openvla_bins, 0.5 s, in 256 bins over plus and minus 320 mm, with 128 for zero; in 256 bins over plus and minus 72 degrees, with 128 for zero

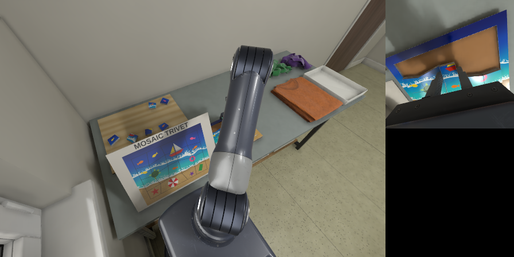R 201 -10 954, 0 60 80, 89 -36 27, 38. Base. Head -29 53. Camera 1590, 0 -60 -80

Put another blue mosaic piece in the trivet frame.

128 128 128 128 128 128 122 128 128 128 128 128
